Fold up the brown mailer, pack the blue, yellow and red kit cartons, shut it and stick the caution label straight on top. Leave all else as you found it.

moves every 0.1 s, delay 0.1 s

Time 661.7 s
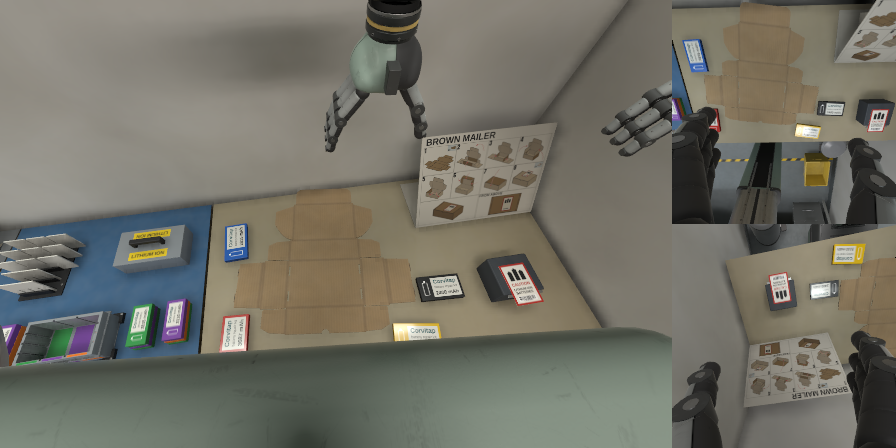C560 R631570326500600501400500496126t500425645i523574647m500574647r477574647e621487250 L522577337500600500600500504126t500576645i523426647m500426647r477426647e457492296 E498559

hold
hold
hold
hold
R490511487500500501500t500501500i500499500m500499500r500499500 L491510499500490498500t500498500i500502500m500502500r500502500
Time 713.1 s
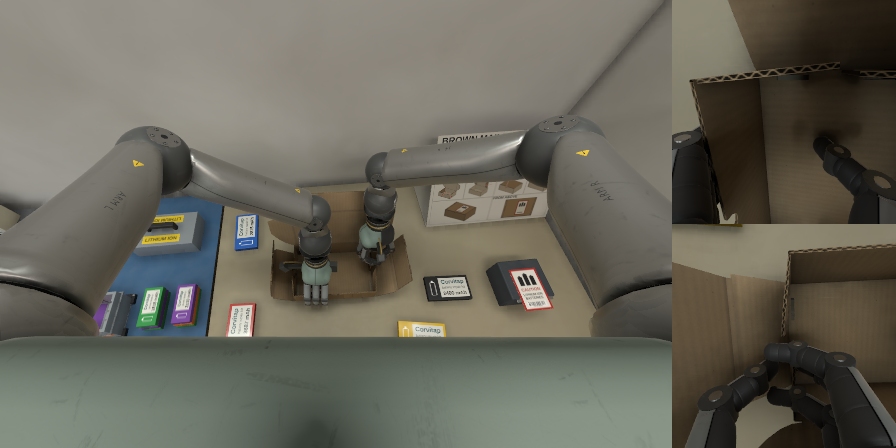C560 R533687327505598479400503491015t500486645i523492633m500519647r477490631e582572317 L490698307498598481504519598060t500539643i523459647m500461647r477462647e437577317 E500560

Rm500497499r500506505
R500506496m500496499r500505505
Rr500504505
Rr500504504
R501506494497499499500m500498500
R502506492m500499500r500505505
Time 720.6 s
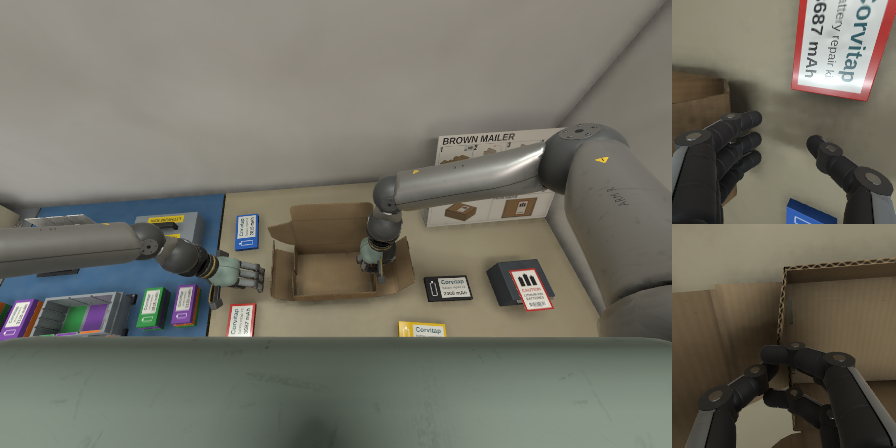C560 R533689322503600500400503494015t500486645i523490629m500518647r477486629e590573314 L443692307542591502409542495045t500532645i523470646m500470646r477470646e371572273 E500560

L515500499500500494500e504503505
L529499498500500488500
L530492499501500485500
L524484499501500485500
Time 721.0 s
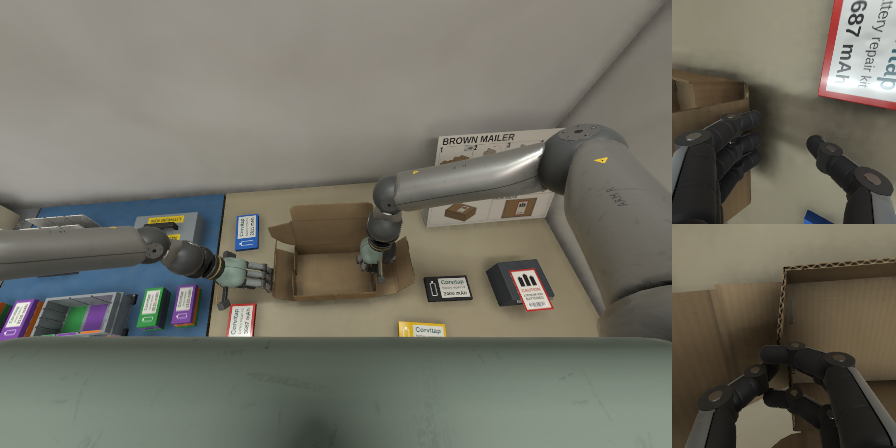C561 R533689322503600500400503494015t500486645i523490629m500518647r477486629e590574314 L452691307555584503417555495045t500532645i523470646m500470646r477470646e372574274 E500560

L524478500501500489500
L526477500500500493500
L529485501500500496500
L531494501
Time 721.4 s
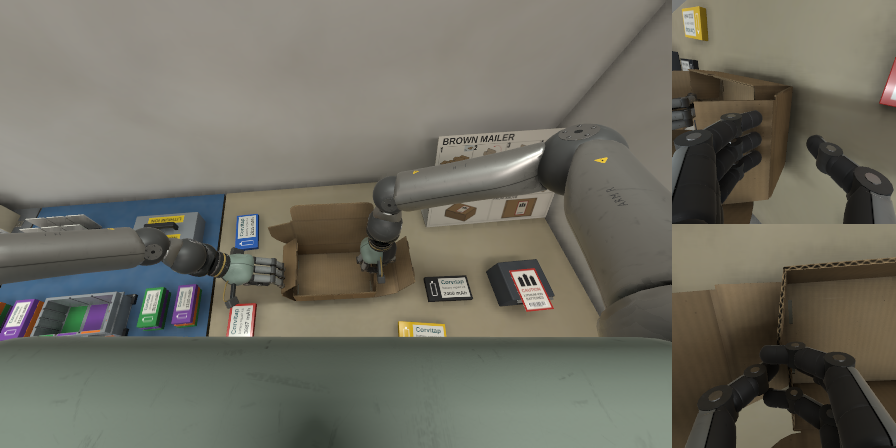C560 R533689322503600500400503494015t500486645i523490629m500518647r477486629e590574314 L462683308564576503424565496045t500532645i523470646m500470646r477470646e372574273 E500560

L532500501500500502500e514509519
L532502501500500506500e518508524
L526503500499500511500e520506526
L518503499499500515500e522503528
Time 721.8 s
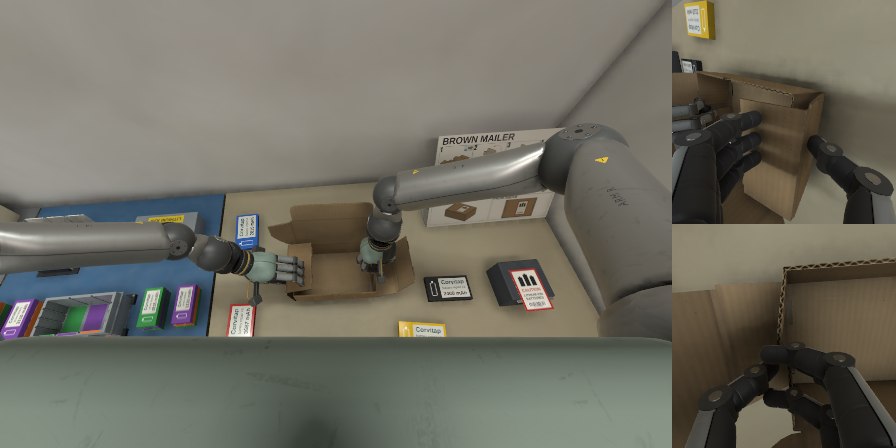C561 R533689322503600500400503494015t500486645i523490629m500518647r477486629e590574314 L474683308560580503420560496046t500533645i523470646m500470646r477470646e377577280 E500560

L512504500499500517500
L510506499499500518500t500498500
L508507499499500518500
L506506499499500516500t500497500
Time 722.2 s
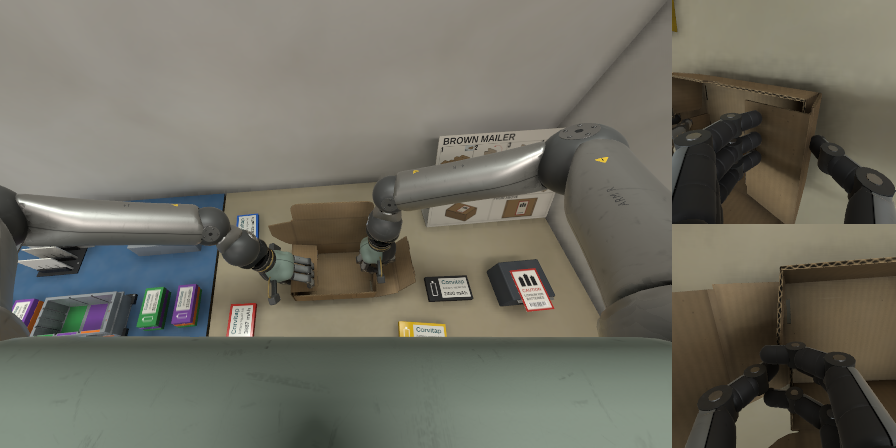C560 R533689322503600500400503494015t500486645i523490629m500518647r477487629e590573314 L478685308538593502408538495047t500534645i523469646m500470646r477470646e387578292 E500560

L504504500500500510500t500496500
hold
L502502500500500501500t500495500r500499501
Lt500494500
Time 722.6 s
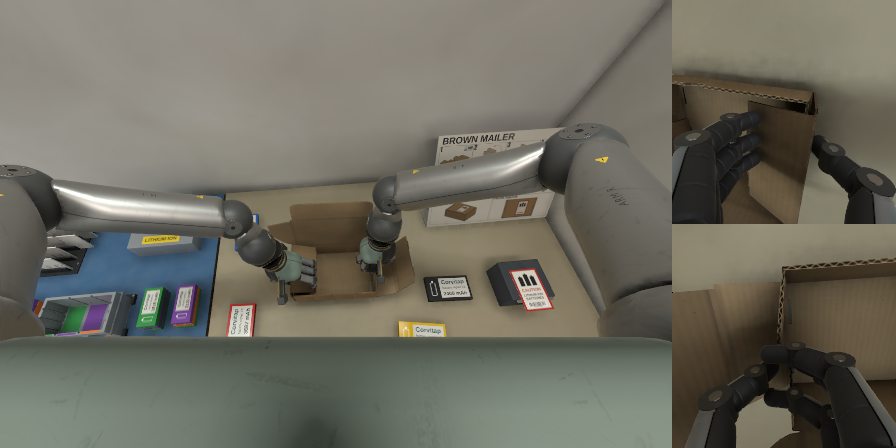C560 R533689322503600500400503494015t500486645i523490629m500518647r477487629e590573314 L478686308526597502404526495048t500535645i523469646m500469646r477469646e395578299 E500560

Lt500494500
Lt500493500
L503504499499500502500r500501499
L503511499498500509500
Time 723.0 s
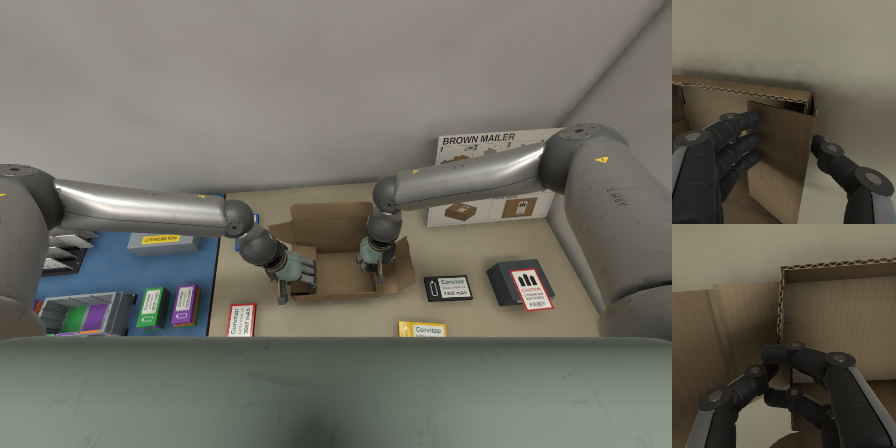C560 R533689322503600500400503494015t500486645i523490629m500518647r477487629e590573314 L478686308525597501403525495047t500534645i523469646m500469646r477468647e396579299 E500560

L504517499498500514500t500493499
R503510494 L503518500498500515500r500501500
L502515499499500513500e538506516
L500510499500500509500i500501500e527504510
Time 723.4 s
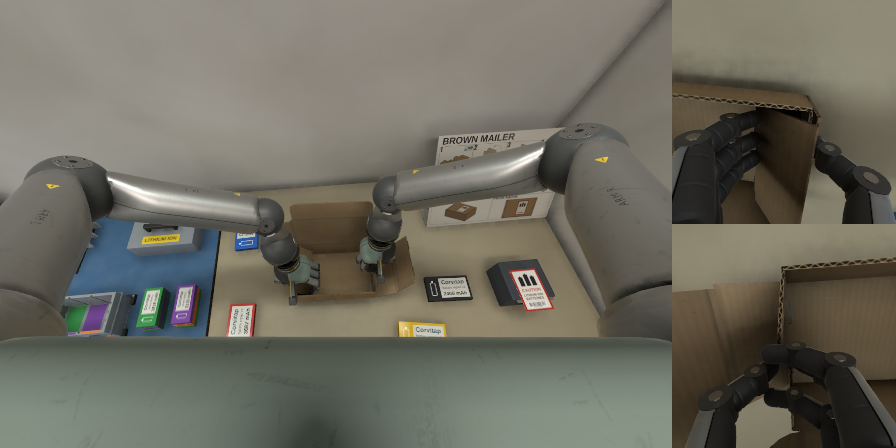C561 R533689322503600500400503494015t500486645i523490630m500518647r477487629e590573314 L478692308506600499400506494044t500531645i523469646m500469646r477469646e408582306 E500560

R502510494 L498506499502500506500
L497504499503500503500t500497499m500501501
L496503499503500502500
L495502499504500501500
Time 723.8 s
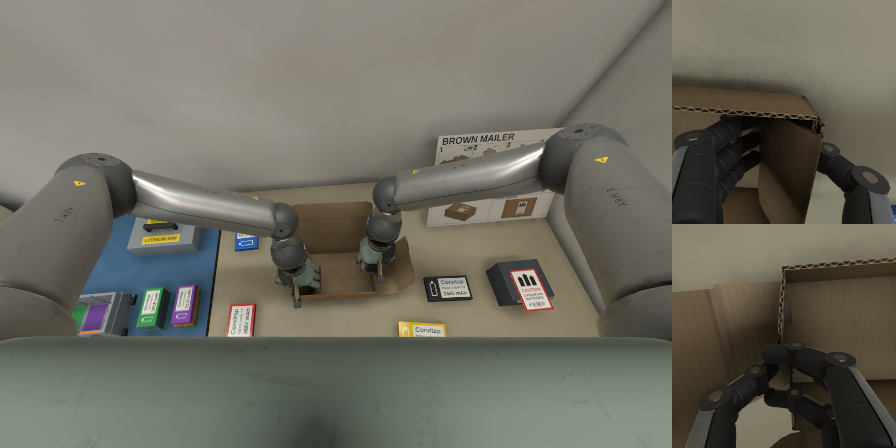C561 R533689322503600500400503494015t500486645i523490630m500518647r477487629e590574314 L477695308499600502400499495042t500529645i523469646m500469647r477470646e416583309 E500560

L495502499504500500500t500502500
L495502499504499500500t500503501
L495501499504500500500t500504500
L496501500503500500500t500503500
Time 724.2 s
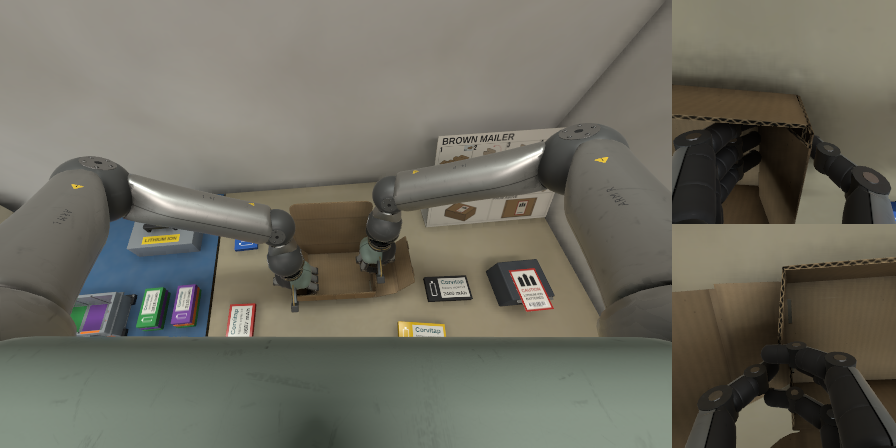C561 R533689322503600500400503494015t500486645i523490630m500518647r477487629e590574314 L476695308499600508400499494043t500530645i523469647m500469647r477470646e414584308 E500560

L497501500502500500500t500502500m500501499
hold
L498501500501500500500m500502499
Li500502500
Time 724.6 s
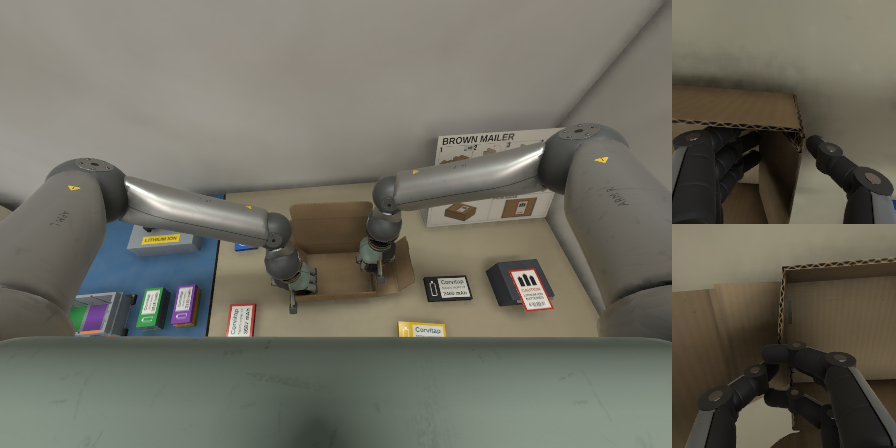C561 R533689322503600500400503494015t500486645i523490630m500518647r477487629e590574314 L475696308499599510400500494046t500532645i523468647m500469647r477470646e413584307 E500560

hold
Li500503500
L500501500
hold
Li500503500
Li500503500
hold
Li500503500m500502500
hold
Li500504500
hold
L501501500
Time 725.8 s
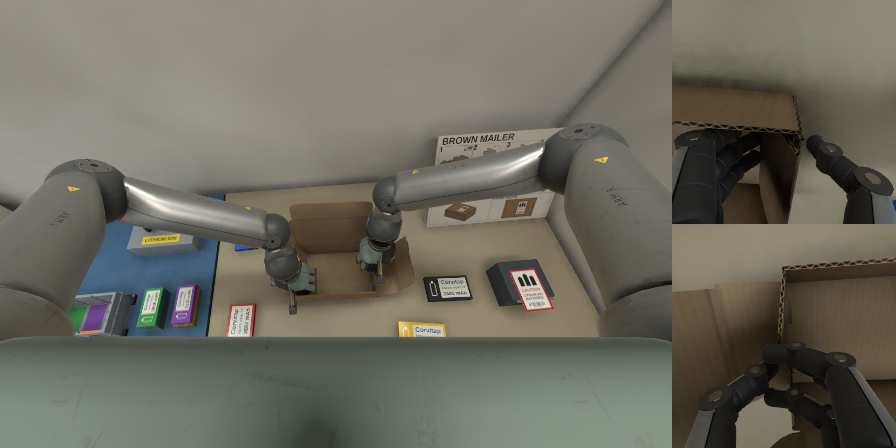C561 R533689322503600500400503494015t500486645i523490630m500518647r477487629e590574314 L475696308499599511400500494045t500532645i523469647m500470647r477470647e412584307 E500560

L503501500
L504500500
Lm500500499
Li500501499m500499500
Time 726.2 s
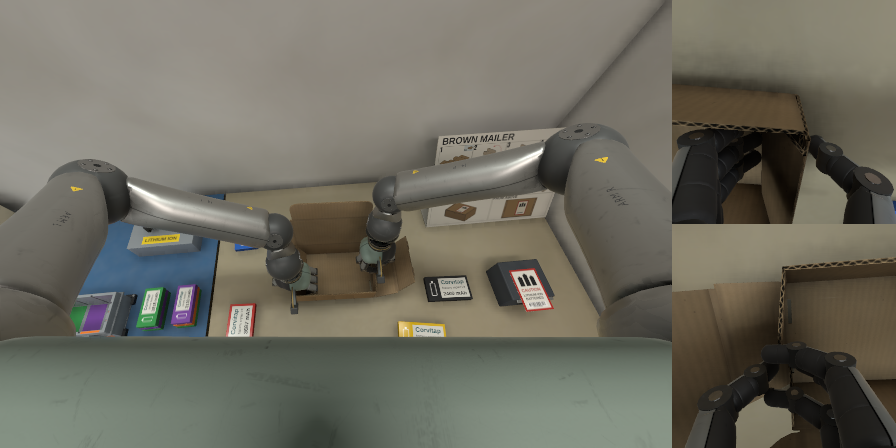C561 R533689322503600500400503494015t500486645i523490630m500518647r477487629e590574314 L476696308499599511400500494044t500532645i523471647m500471647r477470647e413584307 E500560

L500500499
Li500500499
hold
Li500499500
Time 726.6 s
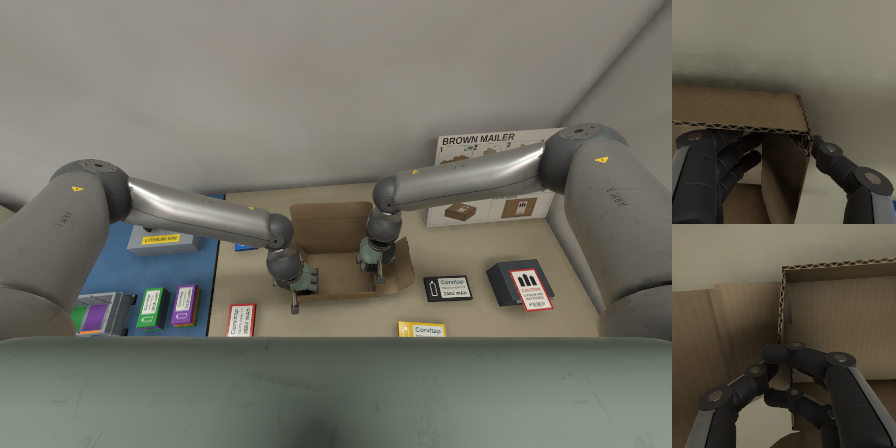C561 R533689322503600500400503494015t500486645i523490630m500518647r477487629e590574314 L476696308499599511400500494044t500532645i523471646m500470646r477470647e414585307 E500560

L499500499
hold
hold
Li500500501
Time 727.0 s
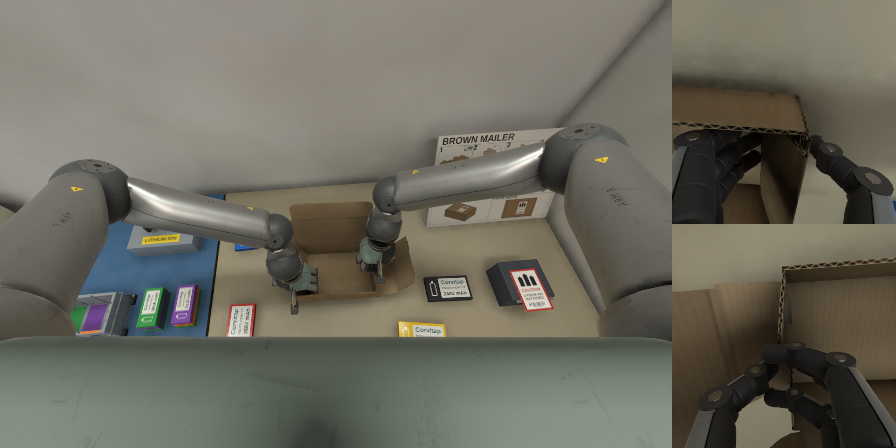C561 R533689322503600500400503494015t500486645i523490630m500518647r477487629e590574314 L475696308499599511400500494045t500532645i523469647m500470647r477470647e413584307 E500560

hold
Li500501501
hold
hold
hold
hold
Li500501499
hold
hold
hold
Li500502500
hold
hold
hold
hold
hold
hold
hold
hold
Li500502500
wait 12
L506496499496500500500
L511491500493501500500
L511491500493501500500i500502500
L508493500495500500500
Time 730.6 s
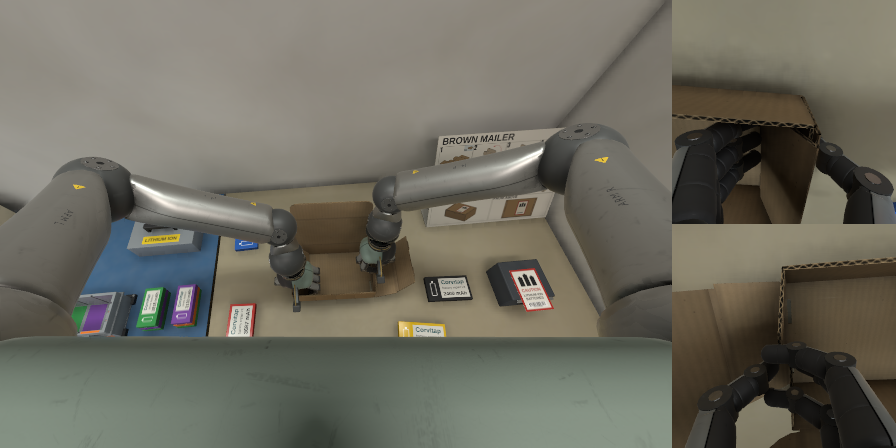C561 R533689322503600500400503494015t500486645i523490630m500518647r477487629e590574314 L478695308500600505400500495045t500532645i523470647m500470647r477470647e415584308 E500560

L505496500497500499500
hold
Lt500496500i500499500
hold
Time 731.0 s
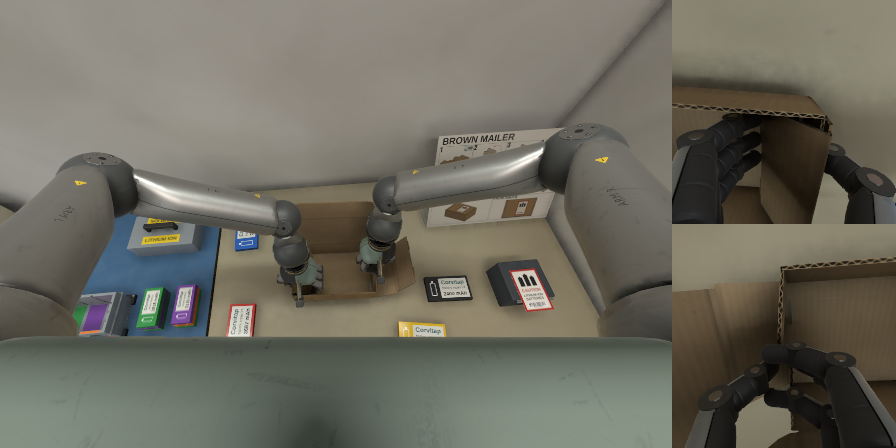C561 R533689322503600500400503494015t500486645i523490630m500518647r477487629e590573314 L480693308500600500400500495048t500535645i523471647m500470647r477470647e416583309 E500560

L501500499501500500500t500495500
L499500499t500494499
L498501499502500500500t500494499
L496502499504500500500t500494499
